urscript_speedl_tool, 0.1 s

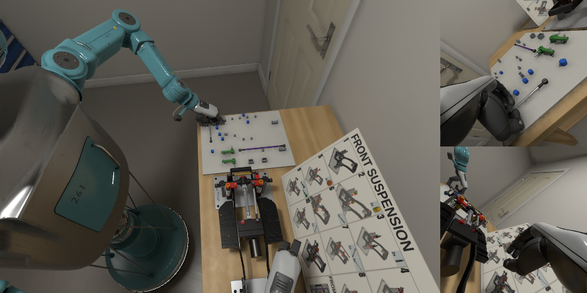R 127 588 79, 36 82 43, 32 -55 78, 12, tips 15 33 124, 21 60 125, 4 60 125. L -81 729 591, 0 100 0, -100 0 -8, 4, tips 17 -33 106, 18 -60 107, 6 -43 74. Base. Camera 732, -5 83 55, 100 6 0

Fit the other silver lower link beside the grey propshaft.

speedl(in_tool([0.000, 0.000, 0.000, 0.00, 0.00, 0.00]), a=5) # right
rq_move(223) # right
set_thumb([0.000, 0.000, 0.000]) # right
set_index([0.000, 0.000, 0.000]) # right
set_middle([0.000, 0.000, 0.000]) # right
speedl(in_tool([0.000, 0.000, 0.000, 0.00, 0.00, 0.00]), a=5) # left
rq_move(245) # left
set_thumb([0.000, -0.010, 0.000]) # left
set_index([0.004, 0.015, -0.005]) # left
set_middle([0.000, 0.000, 0.000]) # left
set_base([0.000, 0.000, 0.00])
